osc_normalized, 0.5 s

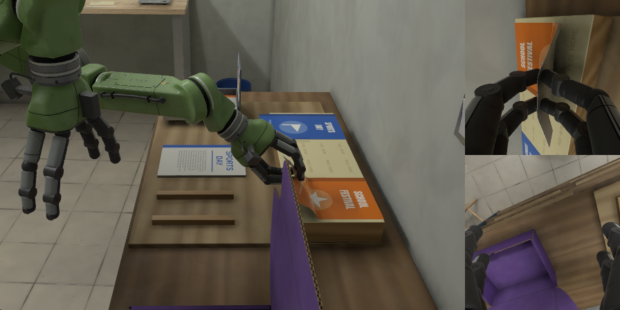R 567 -106 266, 0 0 -100, 0 100 0, 126, tips 18 -74 147, 18 74 147, -18 74 147, -18 -74 147. L 809 245 122, 72 28 -64, -59 -24 -77, 0, tips 18 4 145, 18 -7 146, -18 -7 146, -18 4 144. Base. Camera 969 -574 644, -29 81 -50, 94 34 2

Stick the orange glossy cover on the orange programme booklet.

[0.005, 0.003, -0.001, 0.000, 0.000, 0.000, -1.00, 0.000, 0.000, 0.000, 0.000, 0.000, 0.000, 0.000, 0.000, 0.000, 0.000, 0.000, 0.000, 0.216, 0.134, 0.604, 0.000, 0.000, 0.000, 0.99, 0.000, 0.000, 0.000, 0.000, 0.008, -0.004, 0.000, 0.000, 0.000, 0.000, 0.011, 0.010, 0.000, 0.000, 0.000]
